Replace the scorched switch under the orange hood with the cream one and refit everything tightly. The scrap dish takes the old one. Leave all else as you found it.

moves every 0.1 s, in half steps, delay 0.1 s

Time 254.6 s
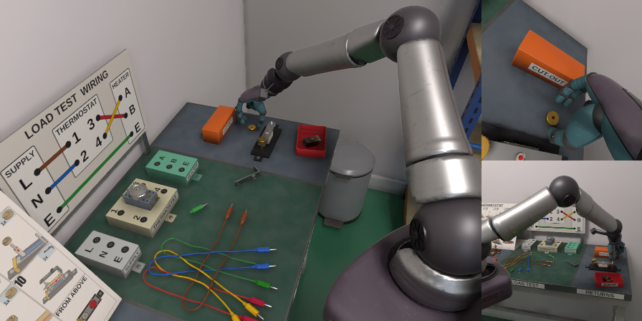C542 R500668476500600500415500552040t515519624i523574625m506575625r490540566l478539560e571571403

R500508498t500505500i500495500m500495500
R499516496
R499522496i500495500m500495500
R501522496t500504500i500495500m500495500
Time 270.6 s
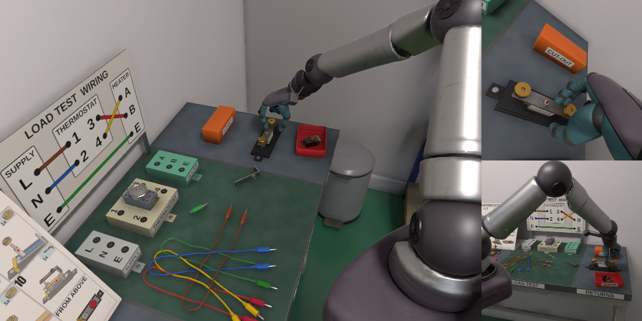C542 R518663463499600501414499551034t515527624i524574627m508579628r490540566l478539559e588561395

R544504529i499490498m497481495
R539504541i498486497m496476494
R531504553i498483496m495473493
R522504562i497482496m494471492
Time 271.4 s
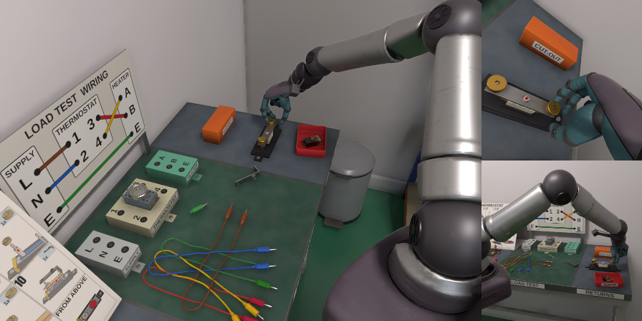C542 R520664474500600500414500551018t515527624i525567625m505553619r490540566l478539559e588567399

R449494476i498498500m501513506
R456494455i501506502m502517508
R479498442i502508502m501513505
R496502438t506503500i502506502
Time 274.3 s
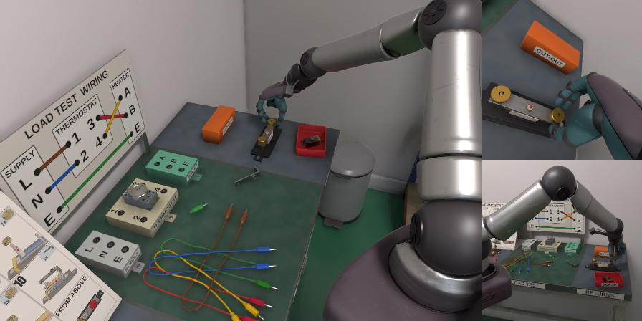C542 R515662471500600500415500552037t515521625i524573626m506573625r490540566l478539559e584564398

R458448499515494492500
R426456501528490484500i500506499
R398472505538488479500
R374490506547486474500m500501500
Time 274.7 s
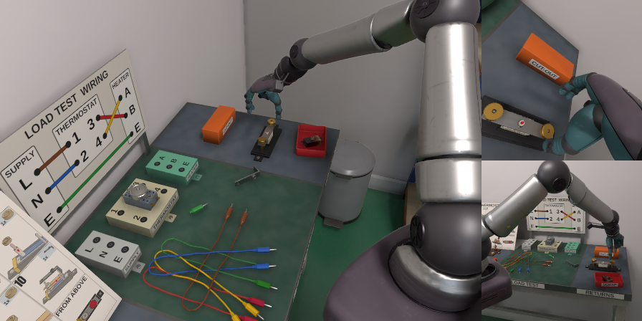C542 R510656471504600507413500550076t515501625i524593626m506593625r490540566l478539559e578559395

R362496507553484473500
R366498507553484475500
R380500505550486480500
R408512504538488485500
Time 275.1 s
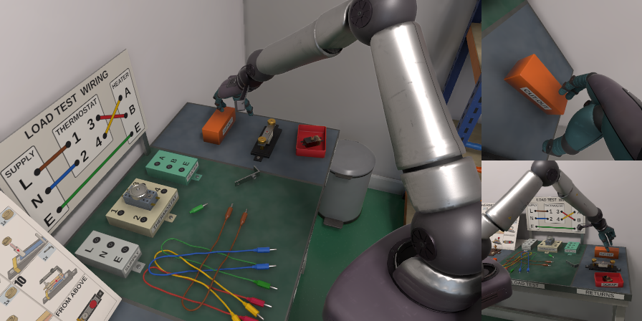C542 R489655474517592535409501542078t515500624i524593625m506593625r490540566l478539559e551556389

R436522502527492491500
R466528502515494494500
R486526500
R498516500504500499500
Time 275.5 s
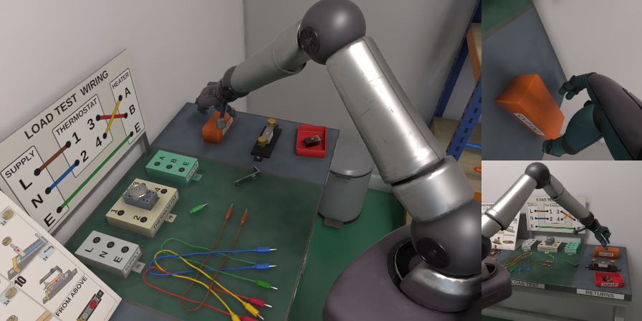C542 R476657475521583552407500537078t515500624i524593625m506593625r490540566l478539559e531559383

hold
hold
hold
hold
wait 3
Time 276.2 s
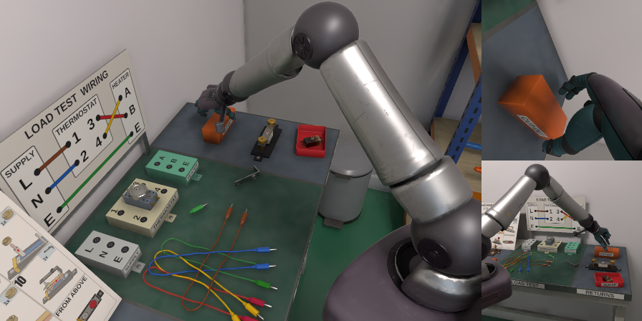C542 R475660476521582553407500537078t515500624i524593625m506593625r490540566l478539559e529561382

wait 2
R502506500t500504500i500494500m500495500
R502514502
R502530500t500504500i500494500m500495500
R502538500t500504500i500494500m500495500
R502536498t500504500i500494500m500495500
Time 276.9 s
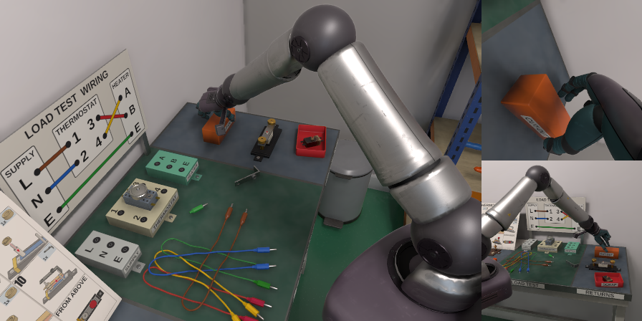C542 R475663476521582553407500537068t515504624i524587625m506588625r490540566l478539559e528562383

R502528500t500504500i500494500m500495500
Rt500504500i500495500m500495500
Rt500504500i500495500m500495500
Rt500504500i500495500m500495500
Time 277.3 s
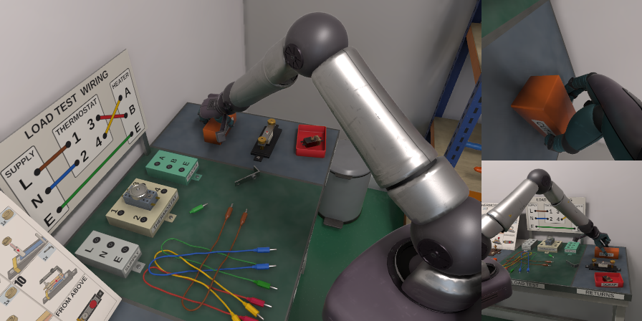C542 R475667476521582553407500537056t515509624i524580625m506582625r490540566l478539559e526565384

Rt500504500i500495500m500495500
Rt500499500i500501500m500495500
Rt500501500i500499500m500499500
Rt502524497i499490498m500491497r500500499l501500499
Rt504544489i498479496m499482494r500500497l501500497
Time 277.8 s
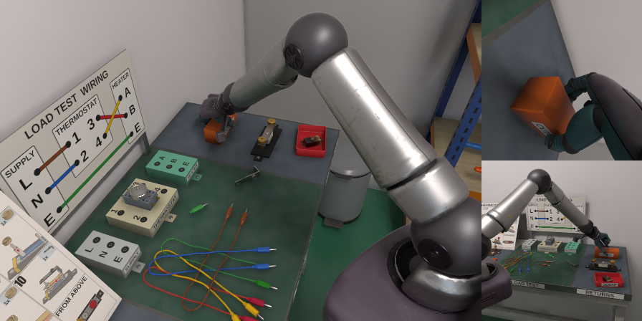C542 R475667476521582553407500537053t515509624i524578625m506577626r490540566l478539559e526565384

Rt505554480i497474493m499475490
Rt505552481i497473493r500500497
Rt505553479i497471491m499473489r500500497l501500498
Rl501501498
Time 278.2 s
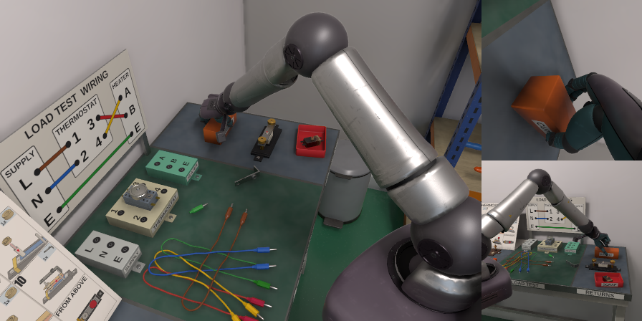C542 R475667476521582553407500537048t515513625i523577625m506577625r490540562l479539556e526565384

Rr500500497l500501498
Rr500500497l500500498
hold
R502488498r500501498l500501498
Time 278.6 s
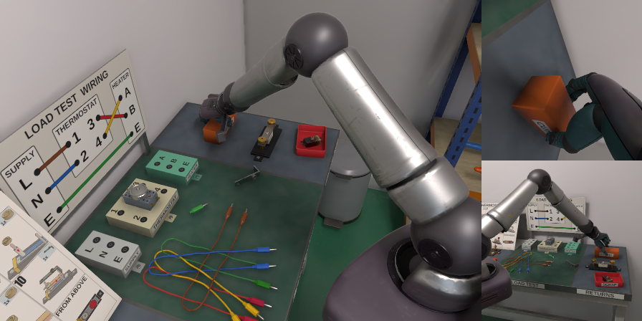C542 R475667476521582553407500537048t515514625i522577625m505577625r491540559l479540553e526565384

R502474498
R502450498
R506432497r499501499l500501499
R519422492
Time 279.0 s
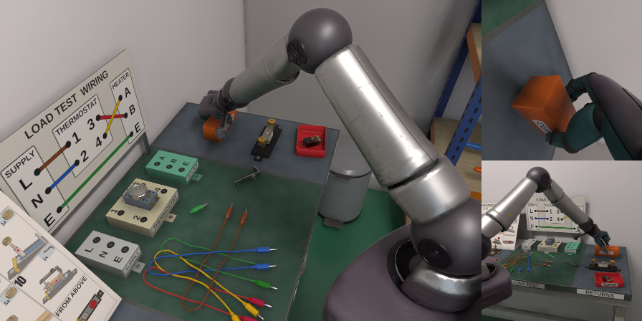C542 R475663476521582553407500537048t515513625i522577625m505577625r491541557l479541552e527563383

R536430483
R565450472t504552479m500473490r500501499
R590470460
R615486451498498498500
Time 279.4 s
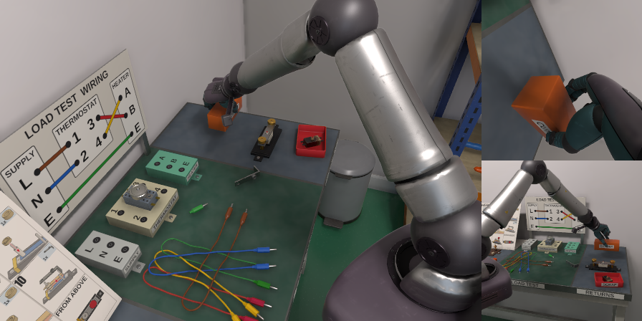C542 R482652473521582554407500537048t515513625i522577625m505577625r490542556l478542551e534554379

R626494446
R620502447
R603506451
R576512464
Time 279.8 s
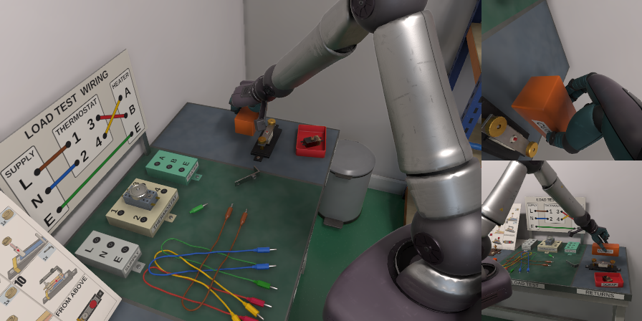C542 R502651464521582553407501536048t514513625i522577625m505577625r490542556l478542551e547545376

R551514475
R527512489
hold
R504500498
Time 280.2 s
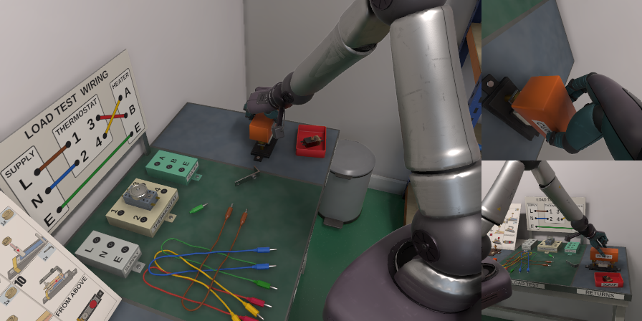C542 R510654460521582553407501536048t514513625i522577625m505577625r490542556l478542551e553542375

hold
hold
R500508502498500496500
R499518504493500493500t503552479r500501499
R497530504491500491500
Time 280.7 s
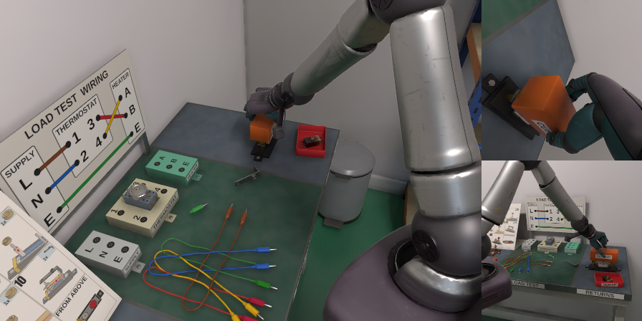C542 R510654460521582553407501536048t514513625i522577625m505577625r490542556l478542551e553542375

R498536502
R500534500496500497500
R502530500
R500522500
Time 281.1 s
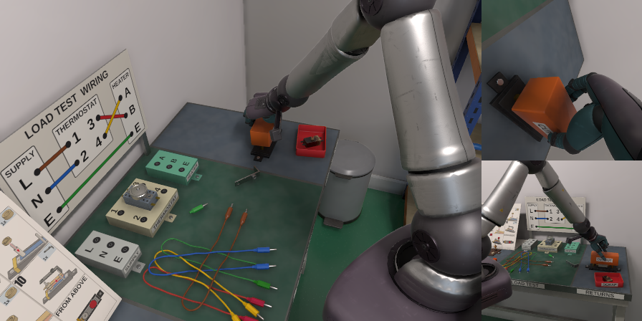C542 R510660461525583549407507536048t512513624i522576625m505577625r490543556l478542551e551545378

R502518500
R502514498
R502512498
R505508491
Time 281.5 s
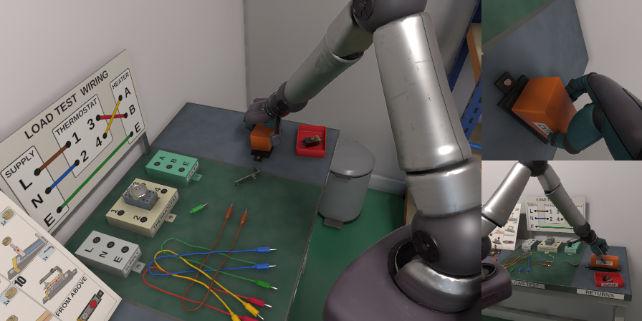C542 R510664461525584549407507536048t512513624i522576625m505577625r490543556l478542551e549547380

R506504487
R508500487505500505500
R509502489507500507500t507552479i499471492
R505504495507500507500
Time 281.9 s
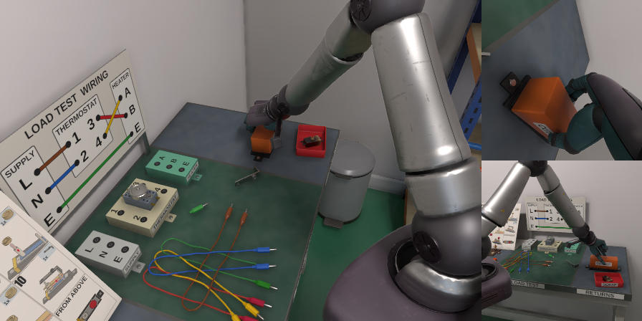C542 R510665459525583549407506536048t511513624i522576625m504577625r490543556l478542551e548547379

R502506500
R502510500
R502514500
R502520500t509553479i498473492
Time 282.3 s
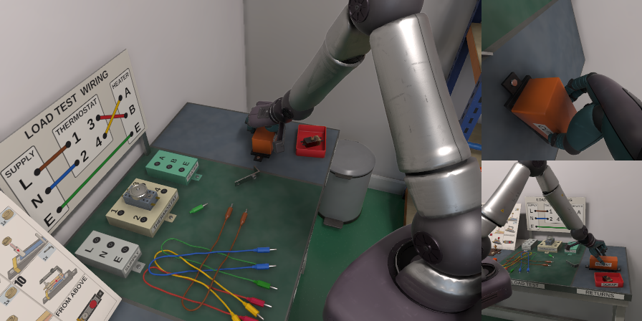C542 R511665459522583552407502536048t511513624i523575625m505577625r490543556l478542551e548547379

R502522498
R504522498
R504522498
hold
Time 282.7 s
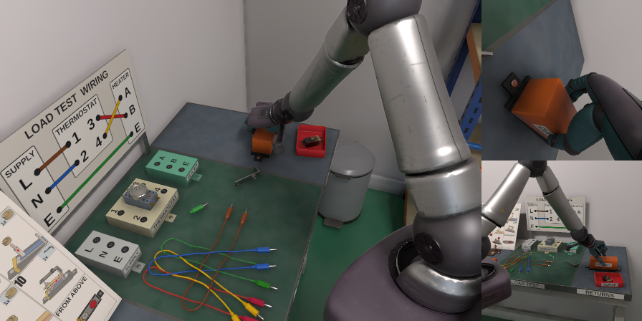C542 R510665459521582553407500536048t511511624i523574625m504575624r490543556l478542551e547548380

hold
R502514498498504498500
R502506498498508498500
R500498498500510500500
R500490498500510500500
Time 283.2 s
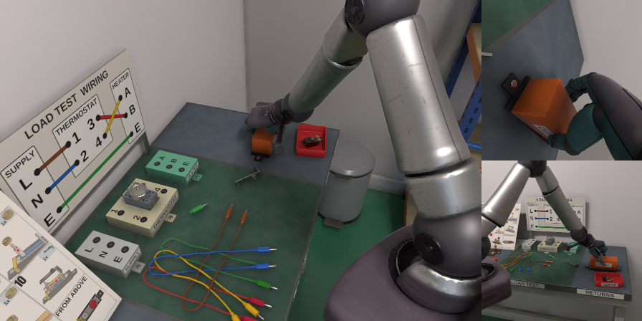C542 R510665459521582553407500537048t511511624i523574625m505575624r490543556l478542551e546548379

R500482498
R502476500
R502478498
hold
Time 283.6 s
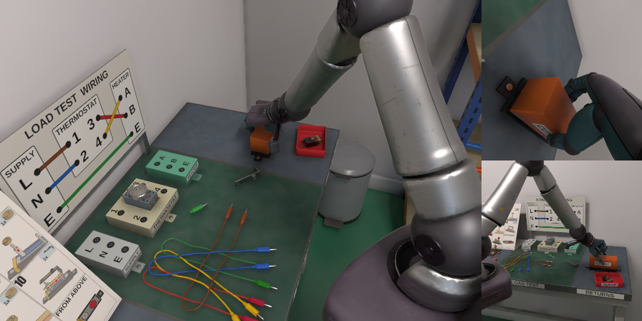C542 R510663459524582552409500541048t513512624i524575625m505576625r490543556l478542551e543547376

hold
hold
R498498502498500498500
R497500506496498497500
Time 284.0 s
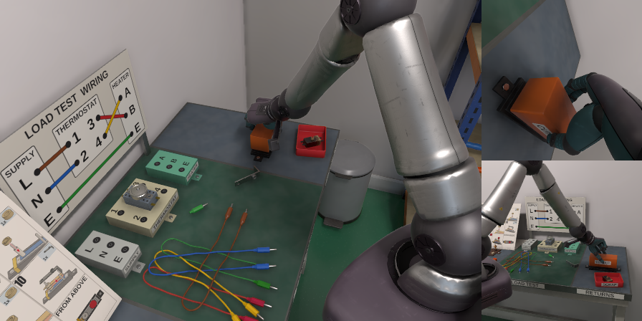C542 R510662459524582552409500542048t513512624i524575625m505576625r490543556l478542551e544546376

R497500508493498495500
R499504508493498495500
R499508506
R498512502t506554479i497473492
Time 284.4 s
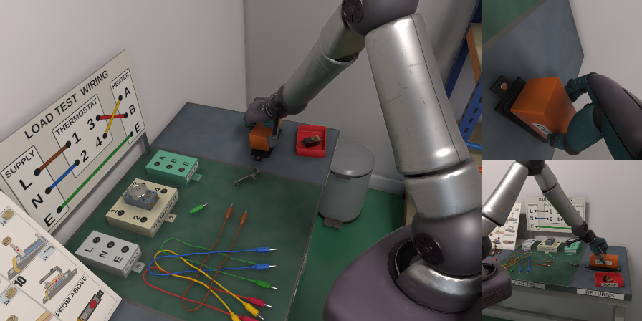C542 R509662461526583549409504541048t513512624i524575625m505576625r490543556l478542551e545547377

R500512500
R502510498
R505506493
R508504487
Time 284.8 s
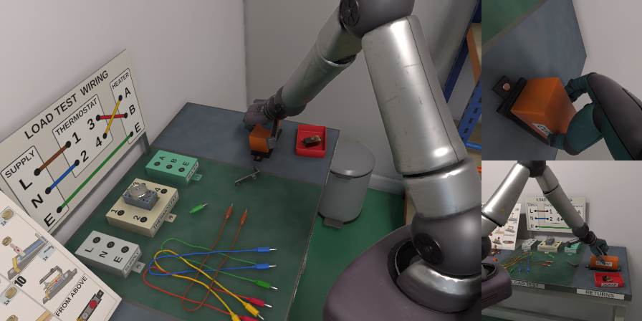C542 R509665461526583549409505540048t512512624i523575625m505576625r490543556l478542551e544548378

R508502487505500505500
R509502489507500509500
R505504495
R504504499
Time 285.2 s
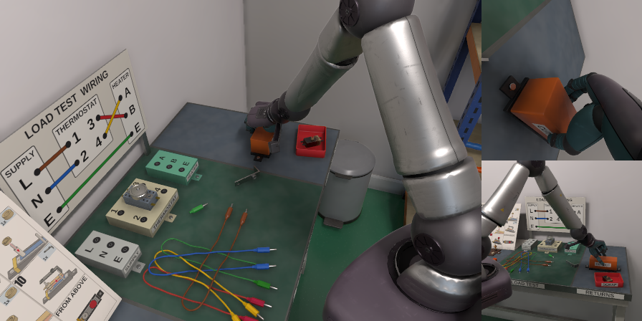C542 R510665459523583551408501540048t512512624i523575625m505576625r490543556l478542551e544548378

R502506502502500502500
R500510500
R500514500
R502518500
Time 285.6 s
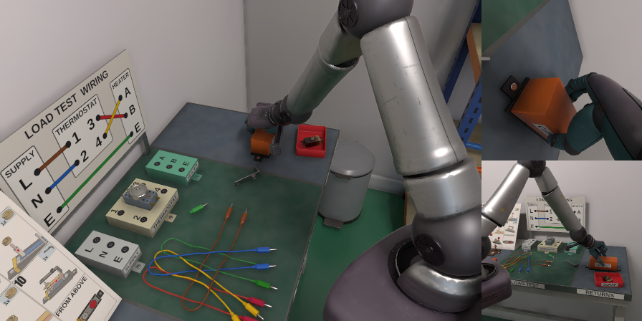C542 R510666459522582552409498540048t511512624i523575625m505576625r490543556l478542551e544548379

R502518500
hold
hold
hold
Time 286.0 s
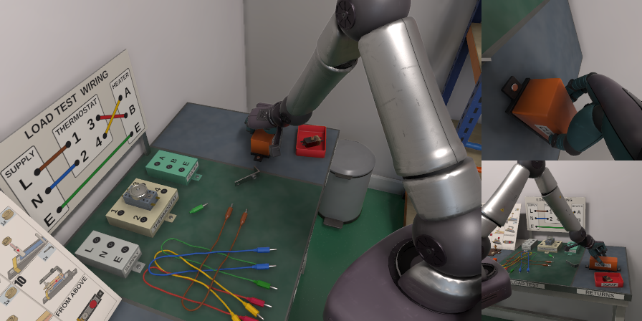C542 R510666459522582553409498541048t510512624i523575625m504576625r490543556l478542551e543549379

R502520502
R502522502
R504526501
R504528501
R504532501
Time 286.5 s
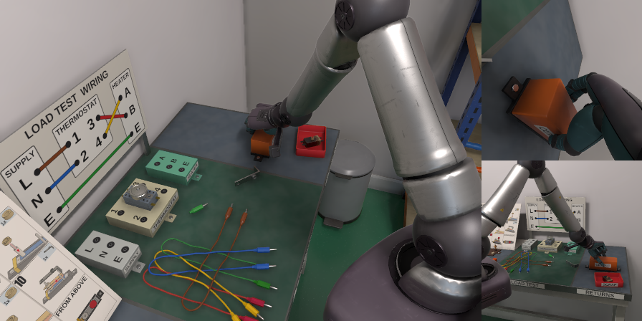C542 R510666459522582553409498541048t510511624i523574625m504575624r490543556l478542551e542549379

R504534501
hold
hold
hold
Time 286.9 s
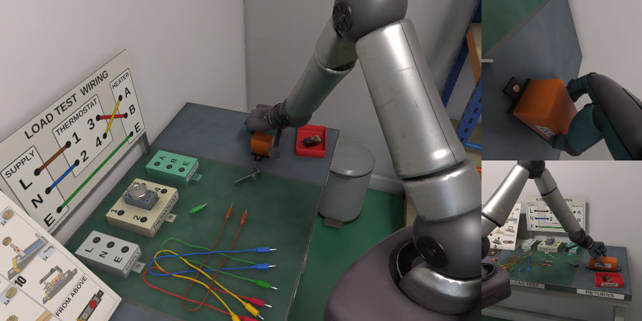C542 R510667459522582554409497541048t508511623i522574625m504575624r490543556l478542551e542549379

R502518502496498499500
R502504500498498500500
R502498500
R500494500
R500494500
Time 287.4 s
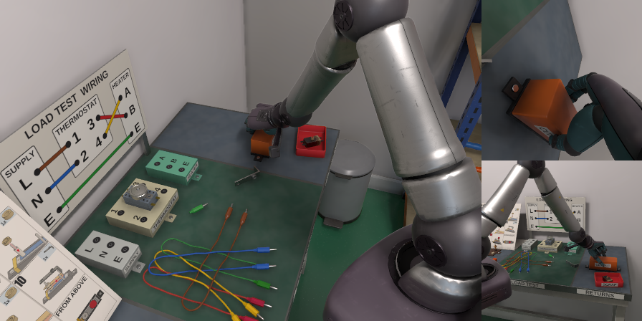C542 R510666459522582553409497541048t509511624i523574625m504575624r490543556l478542551e542549378

hold
hold
Rt506544488i498480495m501481494
Rt502516499i499493499m500493499
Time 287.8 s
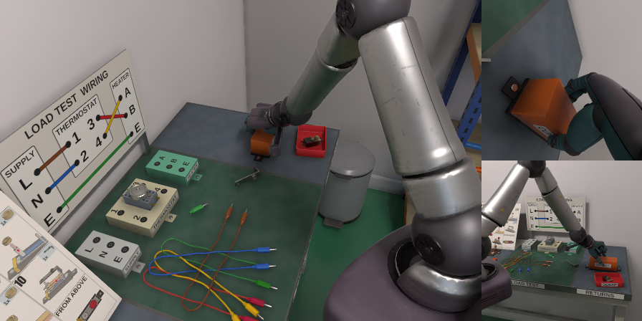C542 R510666459521582553409498541049t511511624i523574625m506575625r490543556l478542551e543548378

Rt500499500i500501500m500501500
Rt499497500i500503500m499503500
Rt500496499i500505500m499505500
R502498498t502488499i500517500m500517500r500498504l500498504
Rt504489499i500515500m501514500l500499503
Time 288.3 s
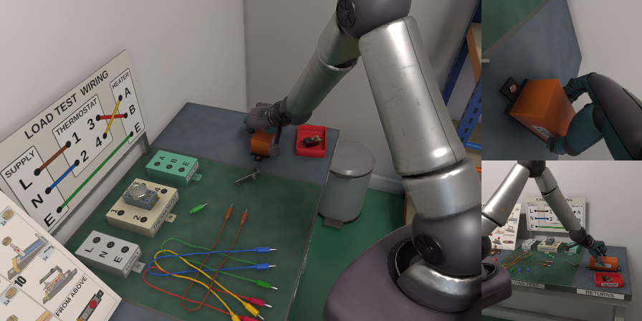C542 R509665459521582553409497540058t511506624i523578625m504579625r490543556l478542551e543548378

Rt503495501r500498507l501498506
Rt502502501m501502500
Rt501504501r500500504l500500503
R502498498t501503500r500500502l500500502
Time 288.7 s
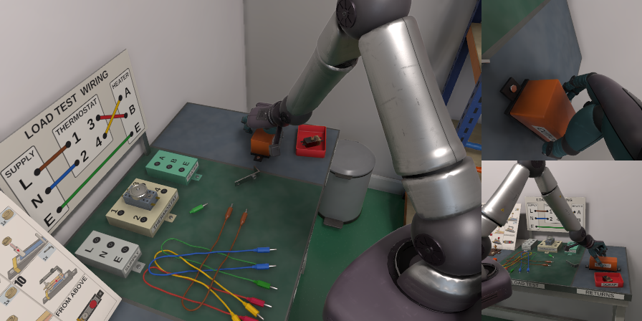C542 R510666459521582553409498540078t514499624i523592625m506592625r490540563l479539557e543548378

R501484496t500502500r500500502l500500502
R499468490t500501500r500500502
R490440469
R481420448
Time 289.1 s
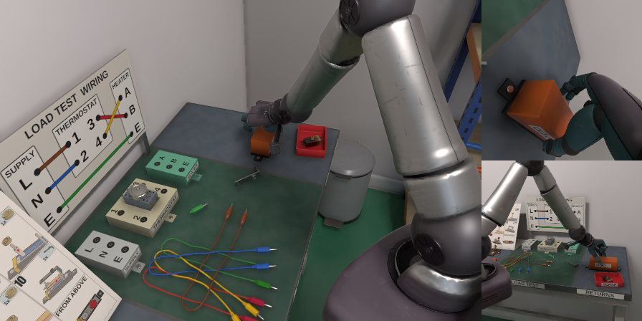C542 R509663458521582553409498540075t515501624i523592625m506592625r490541565l479539559e544547377

R475406433
R475402433
R482402450
R490406471
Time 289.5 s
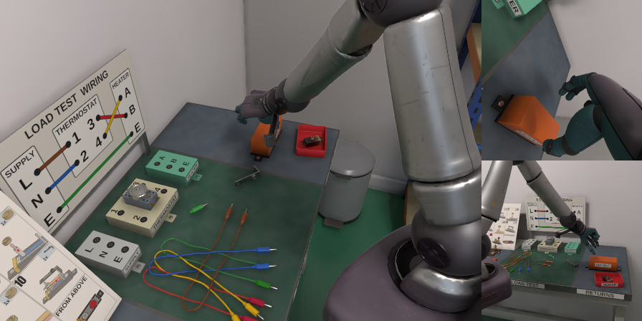C542 R506649449521582553408497540075t515501624i523592625m506592625r490541566l479539559e546537363

R499420490
R502440498
R502466500
hold
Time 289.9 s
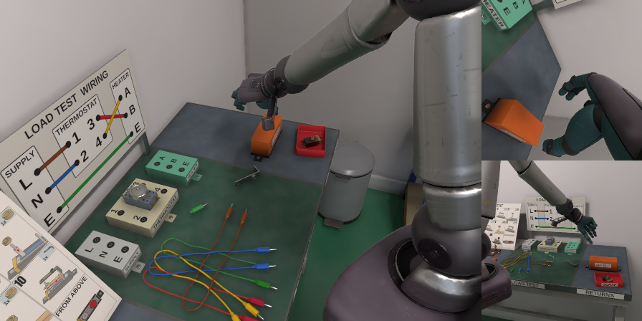C542 R504635446521582553409498540075t515501624i523592625m506592625r490541566l479539559e552532353

hold
hold
hold
hold
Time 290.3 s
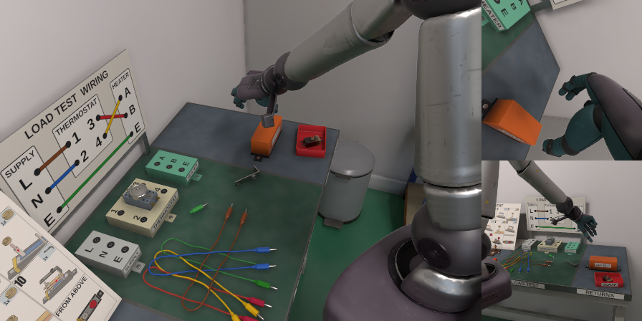C542 R504634446521582553409498540075t515501624i523592625m506592625r490541566l479539559e552531353

hold
hold
hold
hold
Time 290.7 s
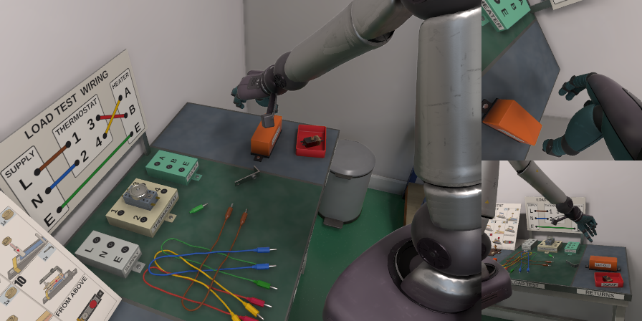C542 R504634446521582553409498540075t515501624i523592625m506592625r490541566l479539559e552531353

done
